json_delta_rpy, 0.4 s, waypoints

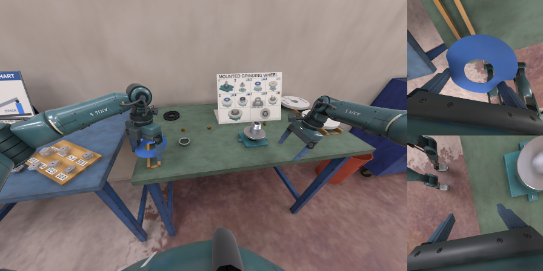R 590 -305 75, -8 28 -96, 96 28 0, 96. L 446 261 130, -19 6 -98, -27 -96 0, 103. Base. Camera 115 10 497, 78 9 -62, 12 -99 0

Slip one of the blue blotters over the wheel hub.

{"right": {"position": {"x": -0.3, "y": 0.2, "z": 0.4}}, "left": {"position": {"x": -0.1, "y": 0.1, "z": 0.0}}, "base": {"forward": 11.7, "left": -12.0, "turn_left": 0.0}}
